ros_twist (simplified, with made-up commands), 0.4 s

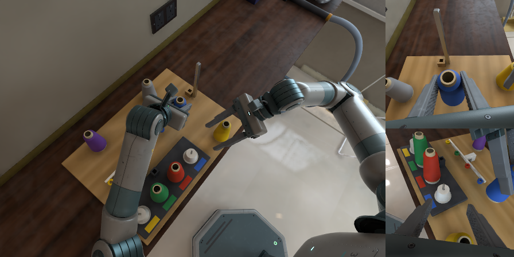R 511 -153 126, 35 60 -72, 87 -50 0, 74. L 668 -156 146, 20 -68 -70, -96 -27 -1, 45. Base. Camera 408 118 791, 24 -33 -91, -72 -69 6

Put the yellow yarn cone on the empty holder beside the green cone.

right_twist: {linear: {x: -0.020, y: -0.141, z: 0.048}, angular: {x: -0.03, y: 0.01, z: -0.01}}
right_gripper: {position: 0.074}
left_twist: {linear: {x: -0.188, y: 0.105, z: 0.049}, angular: {x: 0.00, y: 0.00, z: 0.00}}
left_gripper: {position: 0.035}
cmd_vel: {linear: {x: 0.000, y: 0.000}, angular: {z: 0.000}}
